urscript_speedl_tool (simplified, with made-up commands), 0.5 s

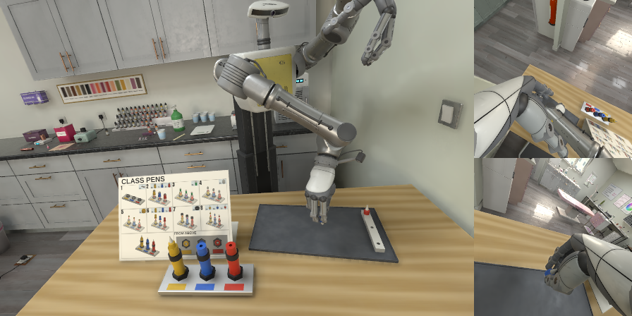R 199 474 579, 1 100 0, -62 0 -78, 9, tips 16 36 133, 26 61 135, 7 62 135, -11 46 60. L 252 7 603, -67 73 12, -52 -59 62, 104, tips 9 10 133, 25 -112 135, 6 -113 135, -11 -113 131. Base. Camera 593, -5 40 91, 99 12 0

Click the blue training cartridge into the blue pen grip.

right: speedl(in_tool([-0.141, 0.177, -0.055, 0.00, 0.00, 0.00]), a=5)
right: rq_move(255)
right: set_thumb([0.000, 0.000, 0.000])
right: set_index([0.000, 0.000, 0.000])
right: set_middle([0.000, 0.000, 0.000])
right: set_ring([0.000, 0.000, 0.000])
left: speedl(in_tool([0.000, 0.000, 0.000, 0.00, 0.00, 0.00]), a=5)
left: rq_move(0)
left: set_thumb([0.000, 0.000, 0.000])
left: set_index([0.000, 0.000, 0.000])
left: set_middle([0.000, 0.000, 0.000])
left: set_ring([0.000, 0.000, 0.000])
set_base([0.000, 0.000, 0.000])
